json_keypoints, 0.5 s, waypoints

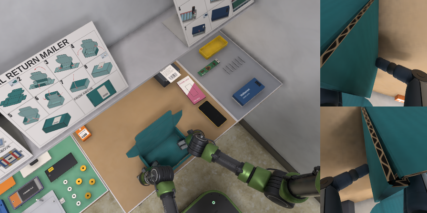R 501 -129 823, 40 24 -88, -10 97 22, 4, tips 0 -14 128, 12 7 130, -12 7 129. L 501 90 823, 39 -25 -89, 10 97 -22, 6, tips 0 10 128, 12 -13 129, -12 -12 131. Base. Camera 267 145 2052, 34 -23 -91, -62 -78 -4
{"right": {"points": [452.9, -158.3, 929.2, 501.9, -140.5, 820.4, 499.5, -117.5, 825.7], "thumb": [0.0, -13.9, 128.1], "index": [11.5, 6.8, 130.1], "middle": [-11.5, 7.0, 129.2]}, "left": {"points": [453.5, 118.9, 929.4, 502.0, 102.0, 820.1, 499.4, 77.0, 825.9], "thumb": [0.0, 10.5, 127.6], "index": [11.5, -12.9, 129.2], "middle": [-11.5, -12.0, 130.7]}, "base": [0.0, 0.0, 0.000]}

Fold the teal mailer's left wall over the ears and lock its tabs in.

{"right": {"points": [460.2, -154.8, 935.0, 502.1, -146.4, 821.5, 499.4, -111.6, 828.6], "thumb": [0.0, -18.8, 127.5], "index": [11.5, 15.7, 129.4], "middle": [-11.5, 15.0, 129.1]}, "left": {"points": [462.8, 114.4, 935.2, 504.8, 107.7, 821.5, 502.3, 72.0, 828.5], "thumb": [0.0, 15.9, 127.9], "index": [11.5, -17.9, 129.4], "middle": [-11.5, -16.9, 130.5]}, "base": [0.1, 0.5, 0.000]}
